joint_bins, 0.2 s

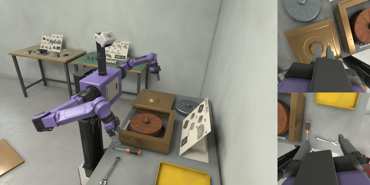R joints 98 109 106 129 -42 -106 31, 374 -407 273, 34 16 -93, 42 -91 0, 94. L joints 115 108 92 128 -42 -113 35, 375 408 275, 34 -16 -93, -42 -91 0, 18. Torso joints 741. Base. Camera 718 -1066 941, -29 83 -47, 94 35 3

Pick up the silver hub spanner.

128 129 128 129 129 128 128 255 128 129 129 129 129 127 128 50 128 128 128 128
